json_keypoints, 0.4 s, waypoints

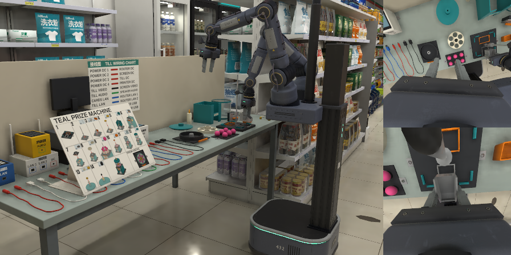R 354 3 78, 8 0 -100, 0 -100 0, 44. L 467 299 382, 19 -7 -98, -34 -94 0, 41. Base. Camera -628 2068 518, 55 -81 -22, -83 -56 1
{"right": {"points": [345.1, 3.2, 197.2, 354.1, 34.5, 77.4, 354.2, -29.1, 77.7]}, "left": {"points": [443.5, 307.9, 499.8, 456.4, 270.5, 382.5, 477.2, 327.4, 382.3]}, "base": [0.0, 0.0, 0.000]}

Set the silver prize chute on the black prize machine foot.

{"right": {"points": [360.7, 2.6, 176.4, 369.9, 29.2, 56.7, 370.0, -24.4, 56.8]}, "left": {"points": [443.4, 307.8, 499.8, 456.4, 270.4, 382.5, 477.1, 327.3, 382.3]}, "base": [-0.1, 0.1, 0.000]}
